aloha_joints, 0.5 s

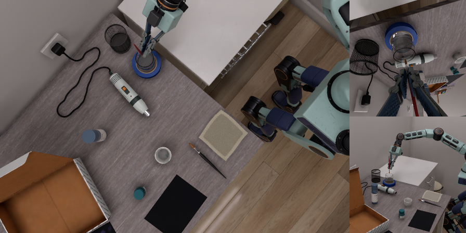R joints 11 67 65 59 158 -59 118, 649 352 161, -1 65 -76, -100 -1 1, 6. Torso joints 249. Camera 408 487 1047, 2 -3 -100, -76 -65 1
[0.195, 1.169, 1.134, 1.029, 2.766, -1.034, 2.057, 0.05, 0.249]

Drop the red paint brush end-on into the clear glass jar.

[0.215, 1.276, 1.233, 1.042, 2.609, -1.019, 2.092, 0.00, 0.249]
